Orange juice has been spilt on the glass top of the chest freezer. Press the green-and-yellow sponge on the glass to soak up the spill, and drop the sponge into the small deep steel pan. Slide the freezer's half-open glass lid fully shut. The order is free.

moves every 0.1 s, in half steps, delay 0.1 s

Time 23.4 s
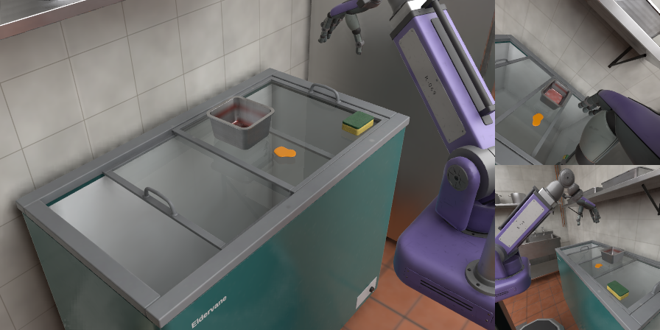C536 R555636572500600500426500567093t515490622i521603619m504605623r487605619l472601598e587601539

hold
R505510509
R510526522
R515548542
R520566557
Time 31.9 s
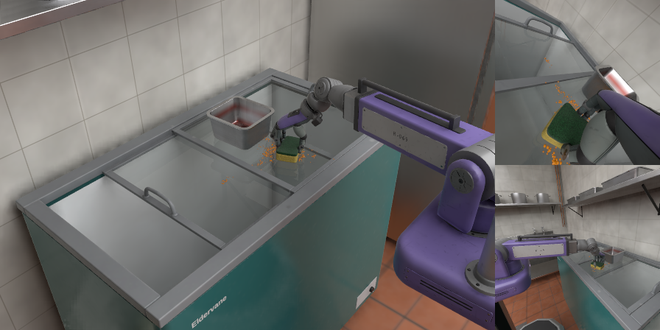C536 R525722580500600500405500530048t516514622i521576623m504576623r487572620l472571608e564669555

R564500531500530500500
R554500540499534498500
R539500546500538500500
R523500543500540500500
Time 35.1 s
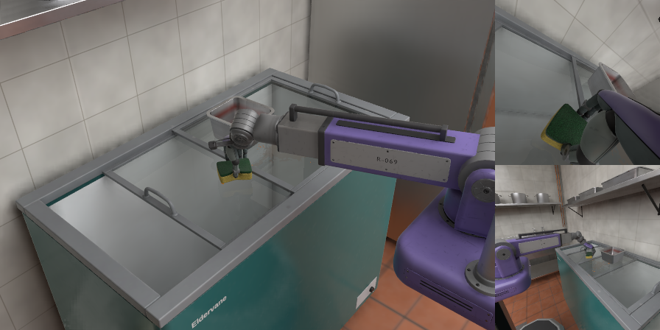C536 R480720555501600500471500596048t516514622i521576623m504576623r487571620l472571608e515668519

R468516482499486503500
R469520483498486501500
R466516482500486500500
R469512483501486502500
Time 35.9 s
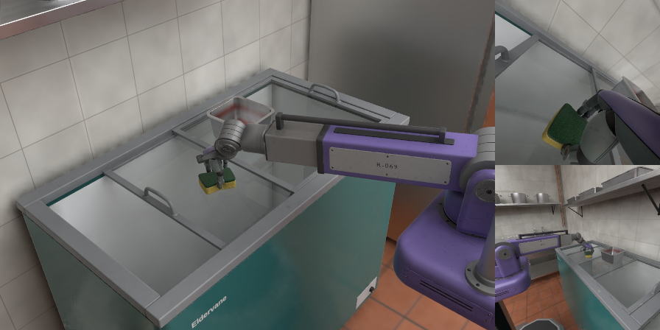C536 R469725549500600500456500590048t516514622i521576623m504576623r487571620l472571608e507673516

hold
R503500501500500500500
hold
hold
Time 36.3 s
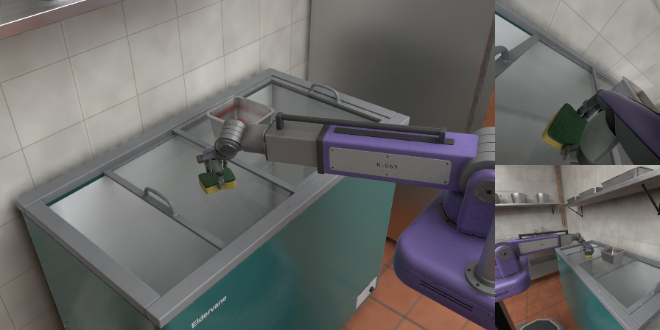C536 R469725549500600500456500590048t516514622i521576623m504576623r487571620l472571608e508673516

hold
hold
hold
hold
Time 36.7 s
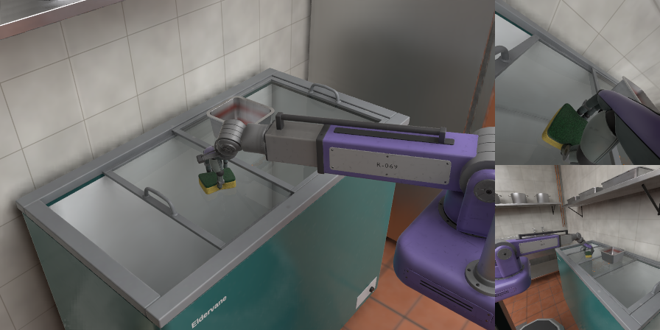C536 R469725549500600500456500590048t516514622i521576623m504576623r487571620l472571608e508673516

hold
hold
hold
hold
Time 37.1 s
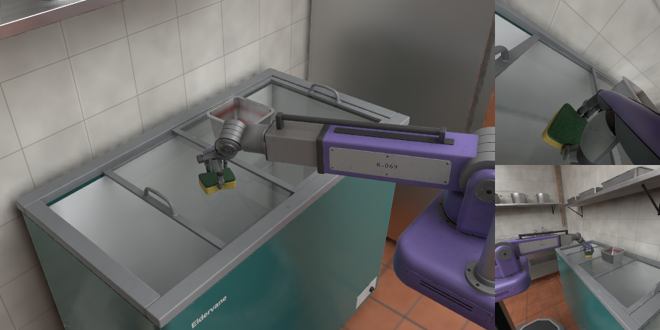C536 R469725549500600500456500590048t516514622i521576623m504576623r487571620l472571608e508673516

R520478508500488500500
R539456516500476500500
R560446526500466500500
R571452532500462500500
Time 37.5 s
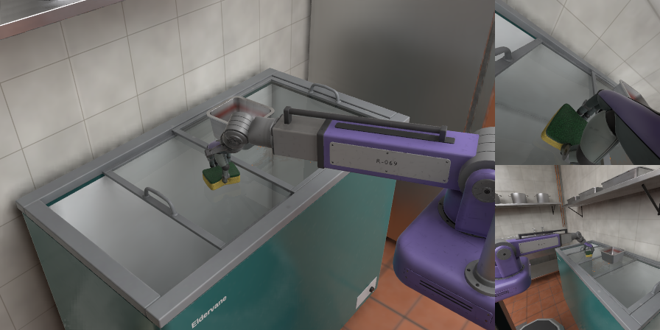C536 R473720551500600500447500585048t516514622i521576623m504576623r487571620l472571608e512669518

R582468539500458500500
R587482544500458500500
R592494546500458500500
R592498546500460500500
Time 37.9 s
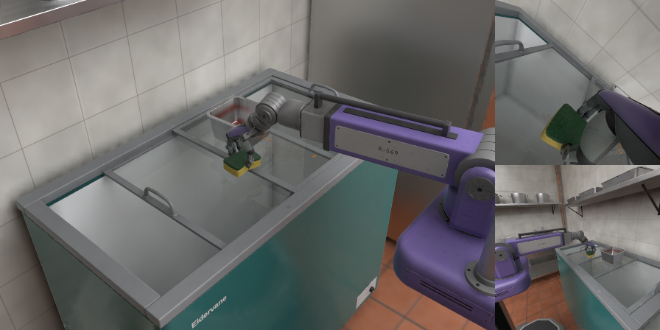C536 R489715558500600500426500567048t516514622i521576623m504576623r487571620l472571608e530664527

R594500543500460500500
R597498542500458500500
R599498540500458500500
R598498538500458500500
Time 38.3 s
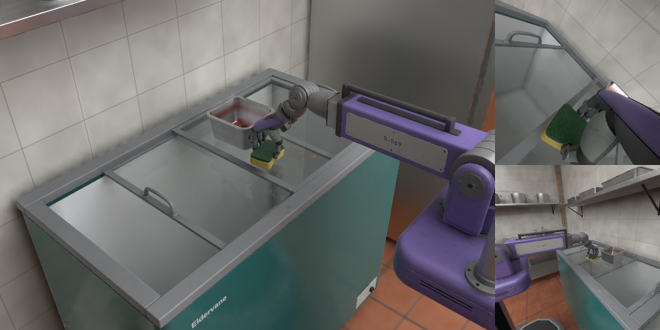C536 R508715567500600500410500543048t516514622i521576623m504576623r487571620l472571608e550664539

R597500534499460498500
R599500533499460498500
R593506531500460500500
R588516526500464500500
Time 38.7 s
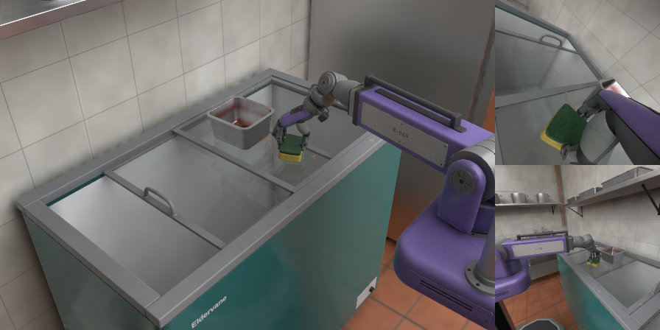C536 R527715574499600500402499517048t516514622i521576623m504576623r487571620l472571608e566664550

R564534520499476498500
R541544513
R520532508
hold
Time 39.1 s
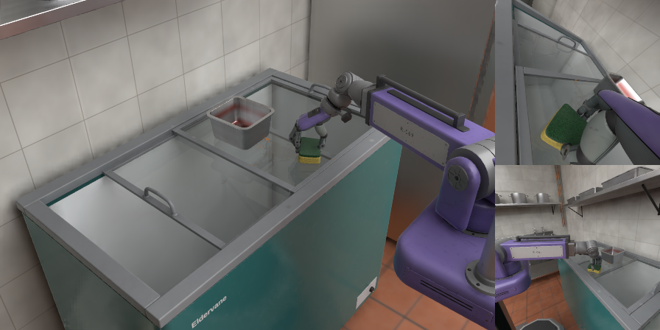C536 R538721577499600499400499503048t516514622i521576623m504576623r487572620l472571608e577669558

hold
hold
R497480503
R491456505502502499500
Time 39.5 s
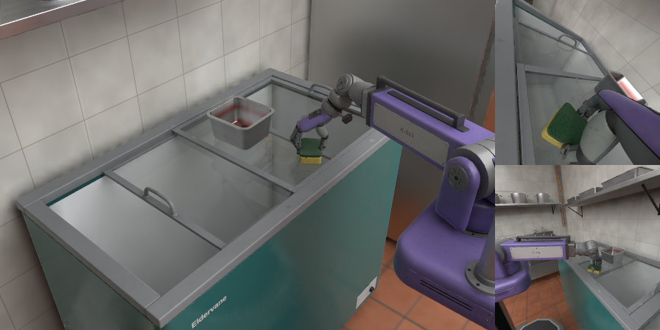C536 R538722577500600499400500503048t516514622i521576623m504576623r487572620l472571608e577670558

R482430509502504499500
R474414511500504500500
R462406520500506500500
R450412528500506500500
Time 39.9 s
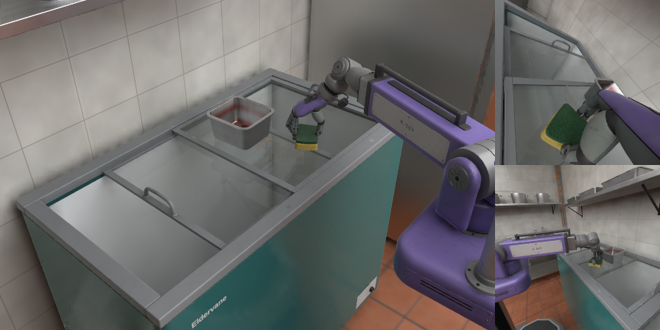C536 R534707580500600500400500506048t516514622i521576623m504576623r487571620l472571608e575660559

R433430538500506500500
R420450545499506503500
R410472551499506503500
R408488551501506502500
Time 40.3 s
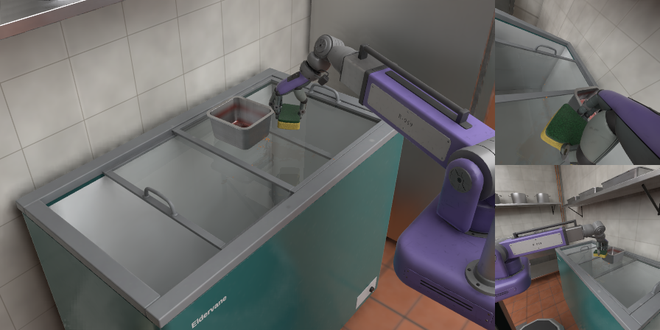C536 R521695587500600500400500510048t516514622i521576623m504576623r487571620l472571608e563648566

R406496552
R406498552501504502500
R407498550501506502500
R413500548
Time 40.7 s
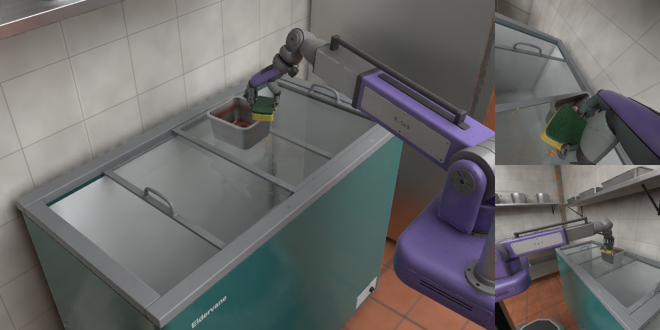C536 R502694598500600499401500513048t516514622i521576623m504576623r487571620l472571608e546647576

R428500538503504501500
R449498529
R474498516501502502500
R491498505
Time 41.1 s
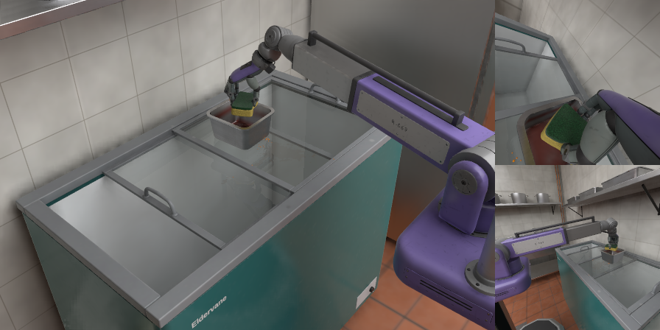C536 R488694605500600500401500515048t516514622i521576623m504576623r487572620l472571608e532646584

hold
hold
hold
hold
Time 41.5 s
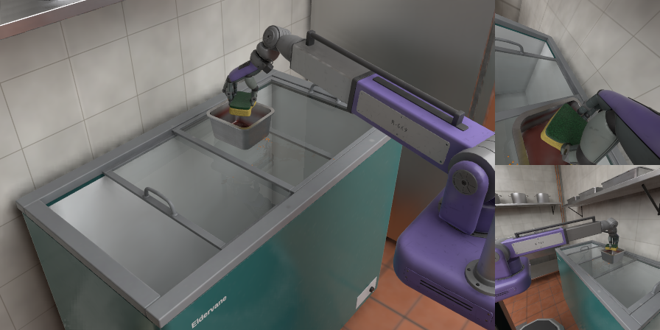C536 R487694605500600500401500516048t516514622i521576623m504576623r487571620l472571608e531647585

R504498501
hold
R504498499
hold
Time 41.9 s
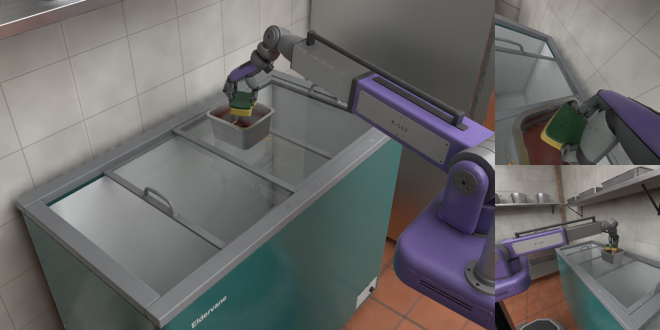C536 R488694605500600500401500516048t516514622i521576623m504576623r487571620l472571608e531647585

hold
hold
R502520499
R502546499
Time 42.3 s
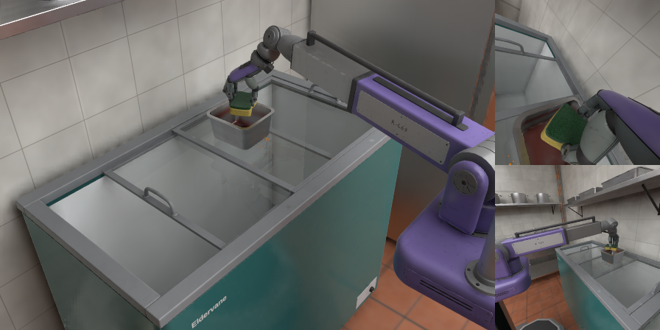C536 R488694605500600500401500516048t516514622i521576623m504576623r487571620l472571608e531647585

R502570499
R504578499
R504574499
R502558499
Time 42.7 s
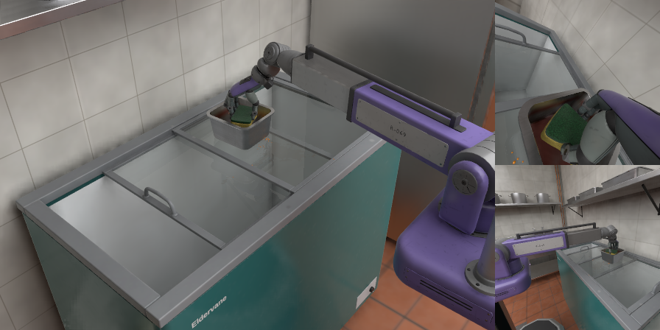C536 R488709605500600500401500516048t516514622i521576623m504576623r487571620l472571608e531657585

R502532499
R502510499
hold
hold
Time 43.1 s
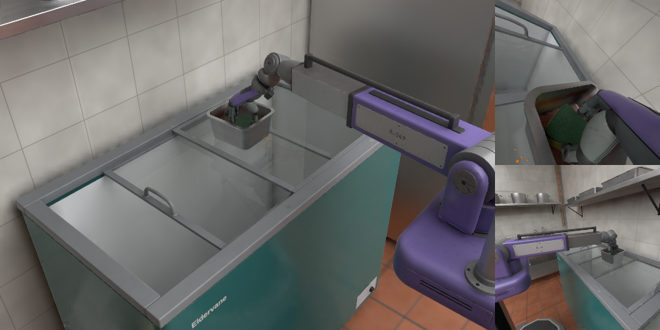C536 R488715605500600500401500516048t516514622i521576623m504576623r487571620l472571608e532664585

hold
hold
hold
hold
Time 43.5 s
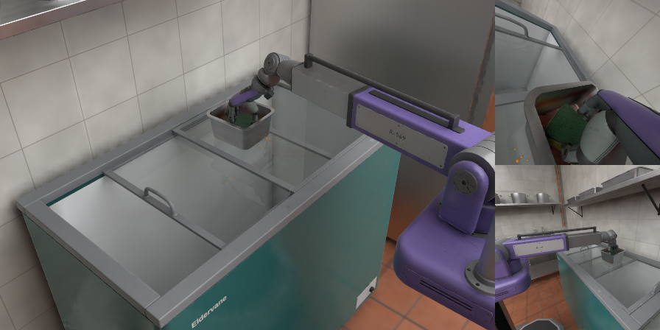C536 R488715605500600500401500516048t516514622i521576623m504576623r487571620l472571608e532664585

R502502499t499502500i500499500m500501500r501499500l500502500
R502506499t499497500i500505500m500507501r500508500l500508499
R502508499t499492499i500513499m500513500r500514500l500518497
Rt499492499i500513499m500514500r500515500l500517496
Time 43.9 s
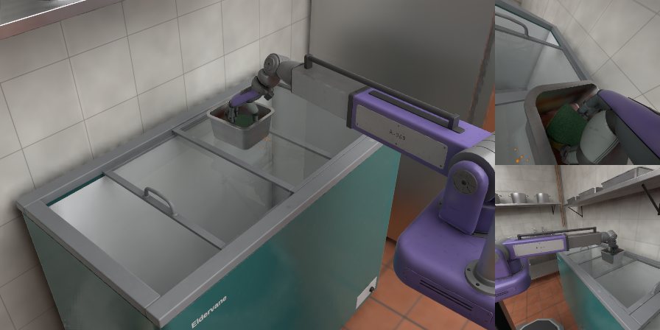C536 R488716605500600500401500516059t516509623i521583623m504583623r487580620l472580607e532665585

R502492499t499493499i500510499r501515499l500512496
R502478499t499497500r500509499
R502456499t500499500i500501500r500503499
R502436499
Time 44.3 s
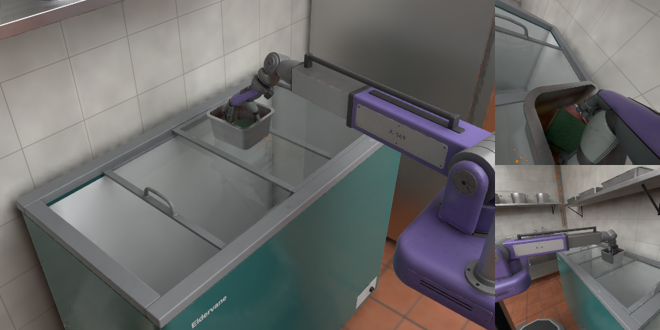C536 R488712605500600500401500516075t515503622i521593622m504592623r487593619l472592603e531662585

R502418499
R502416499
R502426499
R502444499
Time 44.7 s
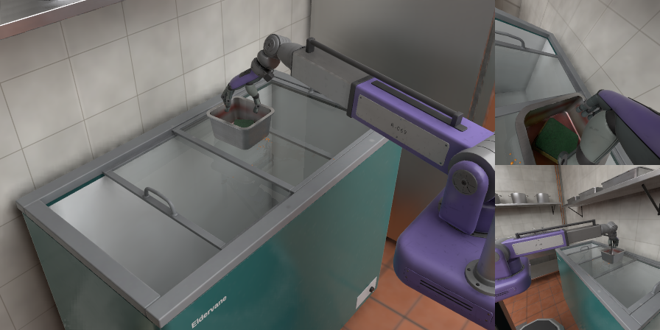C536 R488699605500600500401500516074t515503622i521592622m504592623r487592619l472592603e531652585

R502468499
hold
hold
hold
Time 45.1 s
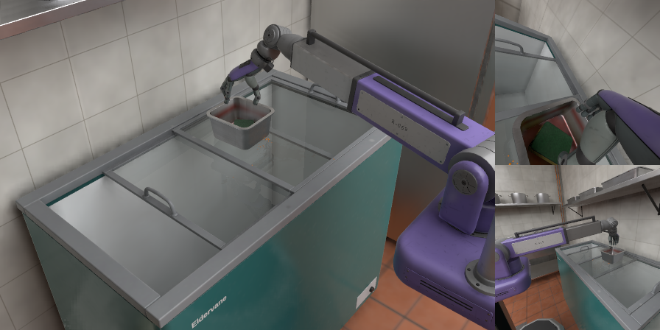C536 R488693605500600500401500516074t515503622i521592622m504592623r487592619l472592603e531646585

hold
R491500480500498500500t500498500i500502500m500502500r500503500l500502499
R479502459500494500500t500494500i500505499m500506500r500506500l500505498
R465504432500490500500t500491500i500508498m500509500r500508500l500507497
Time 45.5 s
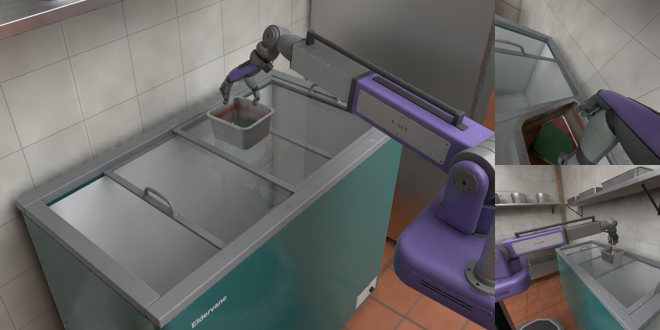C536 R486694603500600500401500515077t515502622i521593622m504593623r487594619l472593603e531646584

R458506415500486500500t500489500i500509497m500510500r500509500l500507496
R452508405500484500500r500505501l500505497
R448508401500484500500
R448508401500484500500r500502500
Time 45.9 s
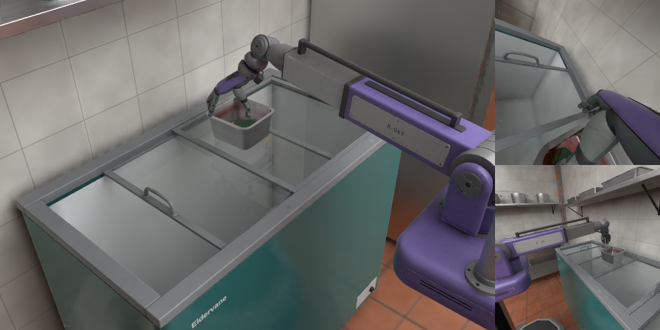C536 R478695586500600500400500505093t515490622i521603619m504604623r487604620l472601599e524647572

R450508401500484500500
R450508399498484501500
R450508399498484501500
R448508400498484501500
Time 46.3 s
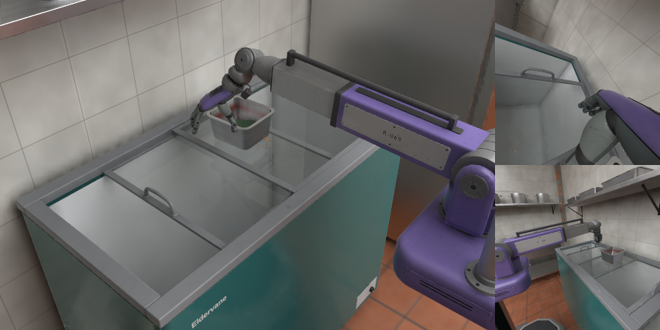C536 R467697567500600500400500495093t515490622i521603619m504604623r487606620l472601598e515649558

R448508401498484501500
R449512403498484501500
R452520405501484502500
R460538421501486502500
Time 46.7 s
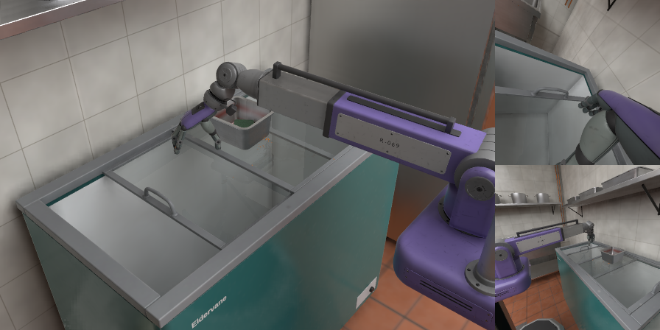C536 R456700547501600500401501483093t515490622i521603619m504604623r487606620l472601598e505651544

R470558438498490501500
R483576464498494501500
R493582481
R500574494
